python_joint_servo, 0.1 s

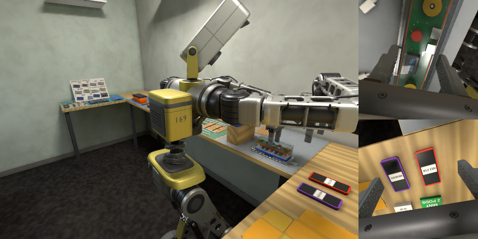R joints 97 67 -88 109 -85 97 128, 409 -312 190, 0 0 -100, 100 7 0, 110. L joints 92 -15 -106 56 -79 77 -15, 447 -135 79, 0 -1 -100, -100 -9 0, 56. Torso joints 396. Base. Camera -366 -588 498, 47 82 -33, 86 -51 -4
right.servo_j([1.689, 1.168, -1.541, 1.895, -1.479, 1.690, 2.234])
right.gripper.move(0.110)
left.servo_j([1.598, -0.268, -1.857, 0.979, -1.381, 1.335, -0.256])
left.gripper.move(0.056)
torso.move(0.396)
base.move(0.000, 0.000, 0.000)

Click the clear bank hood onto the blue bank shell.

right.servo_j([1.688, 1.167, -1.542, 1.892, -1.479, 1.689, 2.232])
left.servo_j([1.589, -0.272, -1.862, 0.971, -1.385, 1.330, -0.259])
left.gripper.move(0.051)
